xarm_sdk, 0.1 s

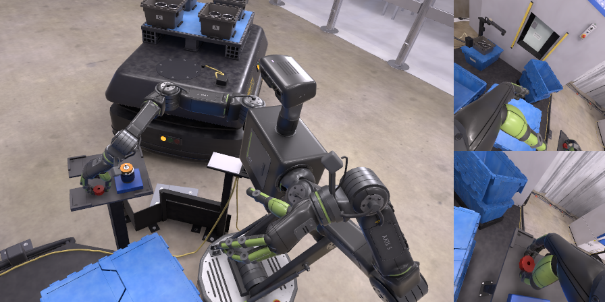R 617 -115 946, -1 0 -100, 98 -18 -1, 29, tips 16 24 124, 24 68 126, 6 69 125, -10 40 63, -21 39 57. L 338 379 1340, 57 -70 -43, -65 -70 28, 96, tips 15 12 123, 21 -106 124, 4 -106 125, -13 -107 122, -28 -104 102. Base. Camera 528 706 1840, -30 -68 -67, -94 32 10
right.set_servo_cartesian([617.1, -114.6, 945.6, -179.7, -0.2, 79.4])
right.set_gripper_position(258)
right.move_thumb(15.5, 24.5, 124.3)
right.move_index(23.6, 68.1, 125.5)
right.move_middle(6.4, 69.1, 125.4)
right.move_ring(-9.6, 40.1, 62.8)
right.move_little(-20.9, 39.2, 56.9)
left.set_servo_cartesian([337.8, 379.4, 1339.7, 146.7, -59.2, -13.5])
left.set_gripper_position(850)
left.move_thumb(15.0, 12.0, 123.1)
left.move_index(21.1, -105.6, 124.2)
left.move_middle(4.0, -106.2, 125.3)
left.move_ring(-12.6, -106.9, 121.5)
left.move_little(-28.2, -104.4, 102.2)
base.move(0.0, 0.0, 0.0)

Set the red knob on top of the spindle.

right.set_servo_cartesian([618.0, -114.6, 970.5, -179.7, -0.2, 79.4])
right.set_gripper_position(129)
right.move_thumb(16.2, 34.1, 122.4)
right.move_index(22.9, 63.0, 124.7)
right.move_middle(6.3, 63.5, 123.8)
right.move_ring(-9.6, 40.1, 60.5)
right.move_little(-19.9, 40.2, 54.9)
left.set_servo_cartesian([337.6, 379.4, 1339.8, 146.7, -59.3, -13.6])
base.move(0.1, 0.0, 0.0)
